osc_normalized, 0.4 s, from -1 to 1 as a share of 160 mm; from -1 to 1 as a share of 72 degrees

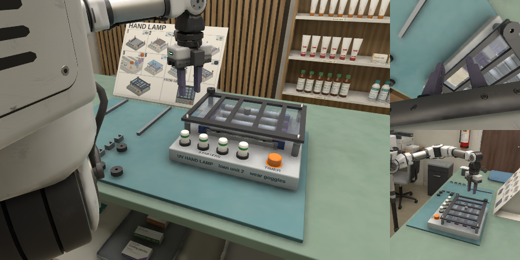R 794 83 140, 1 0 -100, 84 -55 1, 39. Base. Camera 145 -184 394, 82 32 -48, 36 -93 1

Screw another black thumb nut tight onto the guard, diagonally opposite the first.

[-0.496, 0.145, -0.089, -0.004, 0.001, 0.326, 0.29, 0.000, 0.000, 0.000]
